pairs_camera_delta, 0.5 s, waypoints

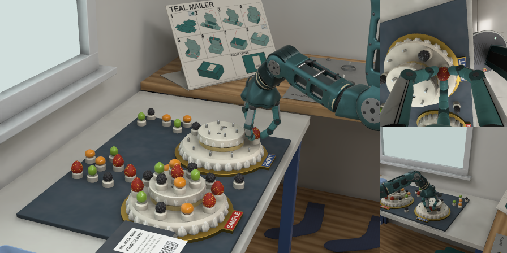R 172 16 1475, -7 87 50, 45 47 -76, 22, tips 0 -21 152, 17 10 152, -16 9 152. Base. Camera 684, 1 -92 -40

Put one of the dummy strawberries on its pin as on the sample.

position x=+1 y=+4 z=+1 grip=+5 thumb thumb_x=+0 thumb_y=-3 thumb_z=+0 index index_x=+3 index_y=+1 index_z=+0 middle middle_x=-3 middle_y=+2 middle_z=+0 | base forward=+0 left=+0 turn_left=+0.0
